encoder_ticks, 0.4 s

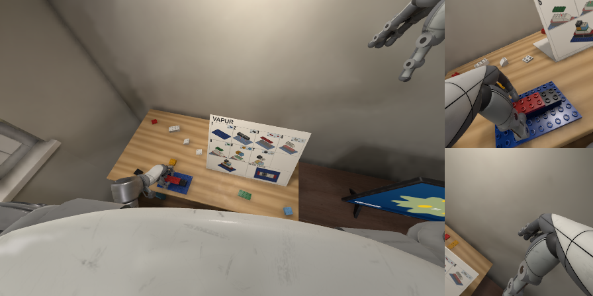R joints 50 80 -6 141 85 -104 65, 509 -321 574, -1 -1 -100, 100 0 -1, 104, tips 9 -10 133, 25 112 135, 7 113 135, -11 113 131. L joints -18 61 -48 118 -18 -26 82, 346 285 27, 0 -27 -96, -99 13 -4, 15, tips 16 -28 121, 18 -69 121, 7 -48 68, -11 -47 61. Torso joints 803. Base. Head 6 60. Camera 146 5 765, 48 5 -88, 10 -100 0
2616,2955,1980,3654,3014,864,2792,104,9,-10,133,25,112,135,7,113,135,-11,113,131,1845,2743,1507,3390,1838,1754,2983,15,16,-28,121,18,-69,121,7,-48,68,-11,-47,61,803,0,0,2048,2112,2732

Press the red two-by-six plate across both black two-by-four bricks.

2621,2955,1978,3653,3016,862,2792,104,9,-10,133,25,112,135,7,113,135,-11,113,131,1844,2734,1504,3376,1837,1760,2980,0,16,-37,120,19,-62,119,7,-48,68,-12,-47,61,801,0,0,2048,2112,2732
